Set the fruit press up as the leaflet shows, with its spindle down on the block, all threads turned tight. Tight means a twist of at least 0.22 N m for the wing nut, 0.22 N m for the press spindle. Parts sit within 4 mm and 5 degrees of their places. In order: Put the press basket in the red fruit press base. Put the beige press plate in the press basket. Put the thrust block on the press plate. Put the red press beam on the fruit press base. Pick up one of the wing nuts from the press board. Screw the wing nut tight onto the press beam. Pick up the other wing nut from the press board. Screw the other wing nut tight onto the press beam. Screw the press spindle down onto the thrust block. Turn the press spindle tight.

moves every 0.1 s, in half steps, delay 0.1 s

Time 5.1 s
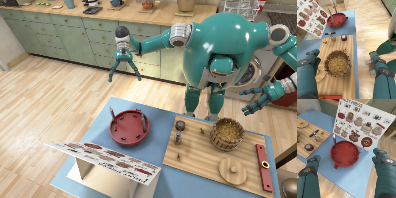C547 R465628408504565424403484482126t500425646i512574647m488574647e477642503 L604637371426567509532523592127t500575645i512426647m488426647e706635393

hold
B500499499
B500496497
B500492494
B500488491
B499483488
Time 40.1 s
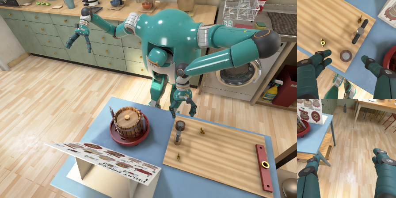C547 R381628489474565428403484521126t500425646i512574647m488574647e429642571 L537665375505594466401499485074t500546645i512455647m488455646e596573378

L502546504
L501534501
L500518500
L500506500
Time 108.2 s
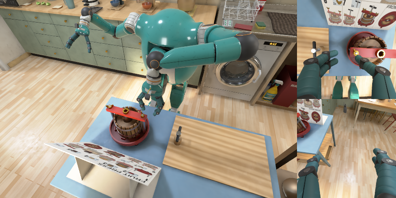C547 R381628489474565428403484521126t500425646i512574647m488574647e429642571 L497638364482595474407491535042t500530645i512471647m488471646e584571376

L548508487481500515500e567498513
L556508481489500509500
L566510477499498501500
L560510477508498494500
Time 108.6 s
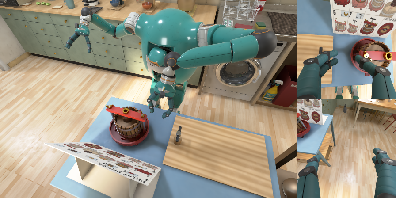C547 R381628489474565428403484521126t500425646i512574647m488574647e429642571 L508640361474589463408487536042t500530645i512471647m488471646e599572379

L553508478517500488500
L546510480523500484500
L540512480526498481500
L536518482528498479500
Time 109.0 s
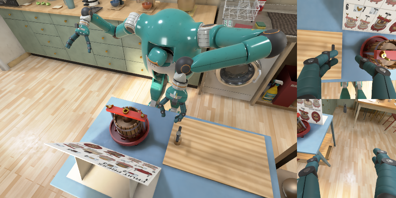C547 R381628489474565428403484521126t500425646i512574647m488574647e429642571 L519642357480594473407490535042t500530645i512471647m488471646e603573381

L535526483528500479500
L531540488523500484500
L527552489519500485500e481516488
L520556494512500490500
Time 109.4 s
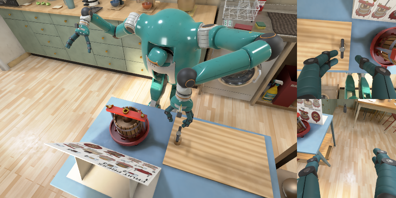C547 R381628489474565428403484521126t500425646i512574647m488574647e429642571 L528650353495600495406498533042t500530645i512471647m488471646e599576378

L510552495508500494500
L506544497
L501534499
L500518500
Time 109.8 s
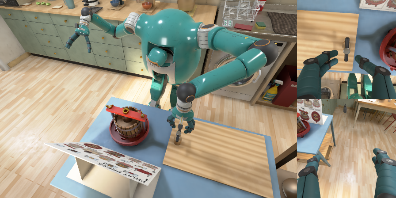C547 R381628489474565428403484521126t500425646i512574647m488574647e429642571 L530660352500600500406500533042t500530645i512471647m488471646e597581376

hold
hold
hold
hold
L499516501t500495500i500505500m500505500
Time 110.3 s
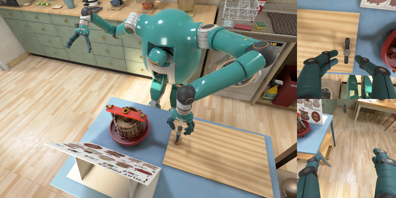C547 R381628489474565428403484521126t500425646i512574647m488574647e429642571 L530662352500600500406500533042t500530645i512471647m488471646e597581376

L496532504499500499500
L496538504t500495500i500505500
L499536501
L500530500t500491497i500507498m500507498
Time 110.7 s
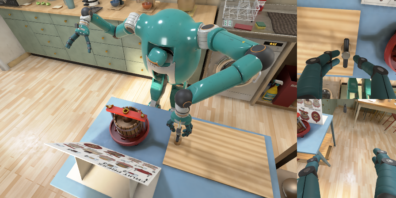C547 R381628489474565428403484521126t500425646i512574647m488574647e429642571 L529669353500600499406501533032t500524645i512476647m488476646e595584375

L501522501t500497500i500502500m500502500
L500510500t500501501i500500501
L500504500i500498501m500498501
hold
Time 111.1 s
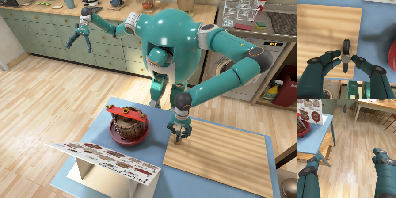C547 R381628489474565428403484521126t500425646i512574647m488574647e429642571 L529672353500600499406501533028t500523646i512478647m488478646e595586374

hold
Lt500495500i500505500m500504500
Li500506500m500510500
Lt500494500i500506500m500506500
Lt500495500i500506500m500505500
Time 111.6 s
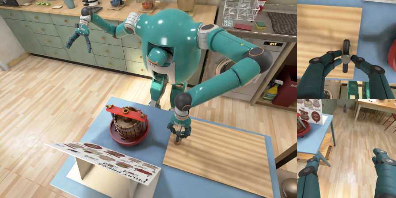C547 R381628489474565428403484521126t500425646i512574647m488574647e429642571 L529672353500600499406501533020t500519646i512482647m488483647e595586374

Lt500495498i500504498m500503499
Lt500485493i500512495m500511495
Lt500476488i500519492m500518492
Lt500476488i500519492m500518492
Lt500476487i500520491m500519492
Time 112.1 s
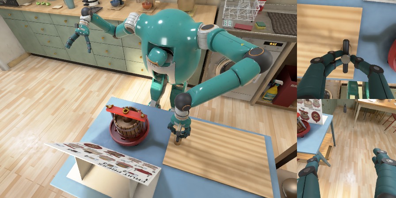C547 R381628489474565428403484521126t500425646i512574647m488574647e429642571 L529672353500600499406501533014t500516645i512484646m488486646e595586374

Lt500476487i500521491
hold
L500496500t500476487i500522490m500520491
L500478500
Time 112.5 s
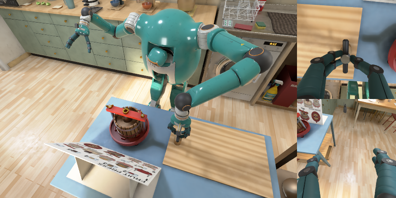C547 R381628489474565428403484521126t500425646i512574647m488574647e429642571 L529672353500600499406501533014t500515644i512484646m488486646e595586374

L499456499
L499434499e507466510
L499420501e510460512
L496406507501498499500e508460512
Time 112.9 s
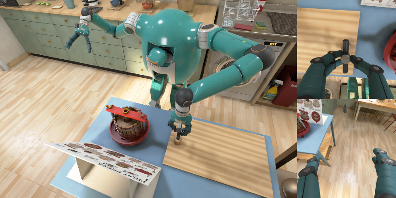C547 R381628489474565428403484521126t500425646i512574647m488574647e429642571 L529664353500600499406500533014t500515644i512484646m488486646e596582376

L492402514501496499500e505462513
L481402529500494500500e499460513
L472410545500492500500e492460512
L465424561500488500500e481462509
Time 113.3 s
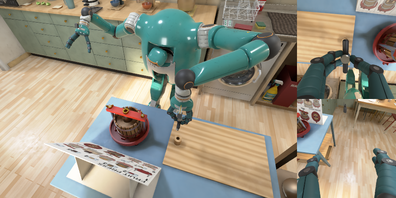C547 R381628489474565428403484521126t500425646i512574647m488574647e429642571 L526641358500600499404500529014t500515644i512484646m488486646e597571379

L459436571501486499500e476462508
L450448577501484499500
L446460578501482499500
L433464569500480500500
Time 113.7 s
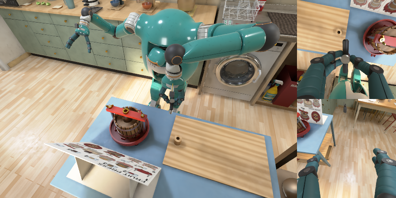C547 R381628489474565428403484521126t500425646i512574647m488574647e429642571 L517628374501600500402501519014t500515644i512484646m488486646e589563380

L424468555500480500500
L412474533501480501500
L404480512501480501500e407486506
L402488491500480500500e403490510
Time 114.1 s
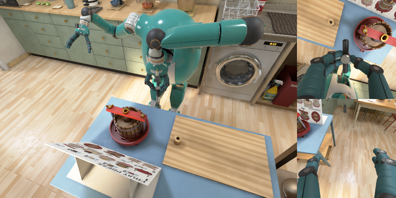C547 R381628489474565428403484521126t500425646i512574647m488574647e429642571 L502622384500600500400500505014t500515644i512484646m488486646e576560380

L403490475499482501500
L413498470500484500500
L424500473499486501500
L437508477499488501500
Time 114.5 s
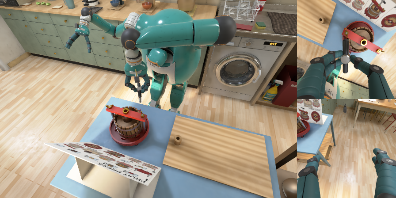C547 R381628489474565428403484521126t500425646i512574647m488574647e429642571 L481620380501600501400501491014t500515644i512484646m488486646e555560383

L448512479499490501500
L464516486499494501500
L478518491499496501500
L491512495
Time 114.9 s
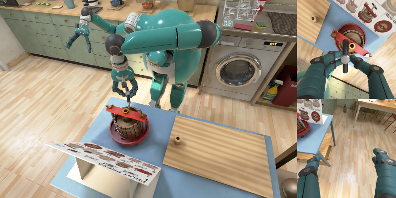C547 R381628489474565428403484521126t500425646i512574647m488574647e429642571 L470622376501600501401501484014t500515644i512484646m488486646e544564385

hold
hold
hold
hold
L489502500
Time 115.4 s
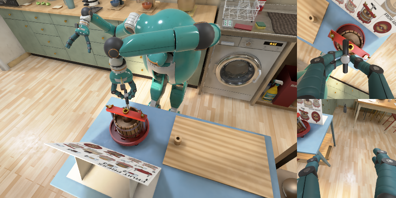C547 R381628489474565428403484521126t500425646i512574647m488574647e429642571 L469624375500600500401500483014t500515644i512484646m488486646e543565385

L479508502
L477512501
L482512499
L490516499
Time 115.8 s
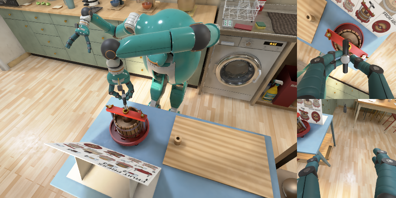C547 R381628489474565428403484521126t500425646i512574647m488574647e429642571 L465626375500600500401500483014t500515644i512484646m488486646e538567386

L497522500
L501522501
L501516501
hold
